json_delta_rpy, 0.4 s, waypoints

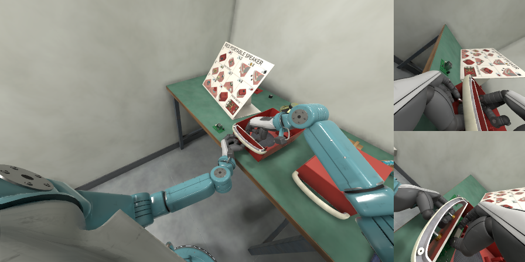R 615 9 50, 1 1 -100, 48 88 1, 8, tips 14 33 123, 15 66 125, 7 45 63. L 613 49 40, 86 -50 9, -50 -80 33, 8, tips 18 -31 106, 18 -64 108, 6 -44 74. Base. Head 29 46. Camera 182 38 478, 61 33 -72, 48 -88 0

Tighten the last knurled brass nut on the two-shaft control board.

{"right": {"position": {"x": -2.1, "y": -1.1, "z": -13.0}, "rotation": {"roll": -0.8, "pitch": 0.5, "yaw": 0.5}, "grip": 0.00, "thumb": {"thumb_x": 6.8, "thumb_y": 42.1, "thumb_z": -23.8}, "index": {"index_x": 9.4, "index_y": -43.9, "index_z": -24.7}, "middle": {"middle_x": 0.0, "middle_y": 0.1, "middle_z": 0.0}}, "left": {"position": {"x": 1.0, "y": 0.2, "z": -0.7}, "rotation": {"roll": 0.1, "pitch": 0.0, "yaw": 0.0}, "grip": 0.01, "thumb": {"thumb_x": -1.0, "thumb_y": -4.0, "thumb_z": 0.0}, "index": {"index_x": 1.0, "index_y": 5.8, "index_z": 0.1}, "middle": {"middle_x": 0.6, "middle_y": -0.2, "middle_z": -0.4}}, "base": {"forward": -0.1, "left": 0.0, "turn_left": 0.0}}
